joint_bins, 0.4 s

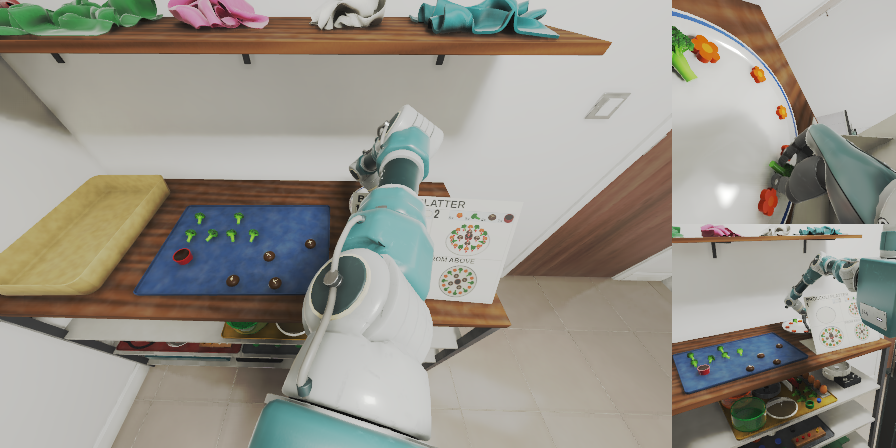R joints 55 97 -117 58 108 -79 114, 23 -683 24, -9 39 -92, -98 -22 0, 6, tips 16 32 125, 16 63 125, 6 44 66, -10 42 59, -21 41 53. Torso joints 782. Base. Head -76 48. Camera 69 -84 642, 16 -65 -75, -97 -24 0

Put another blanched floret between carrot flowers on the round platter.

131 142 151 144 106 112 132 33 128 128 128 128 127 128 128 129 131 128 126 131 128 128 130 128 128 128 128 128 128
